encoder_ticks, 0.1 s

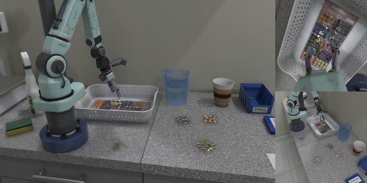R joints -59 29 19 142 18 -6 -150, 117 270 80, 22 22 -95, 70 -72 0, 52. Camera 451 -690 521, -22 89 -40, 97 22 -4
1378,2381,2268,3667,2258,1981,339,52

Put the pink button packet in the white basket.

1460,2290,2236,3636,2216,2083,278,80
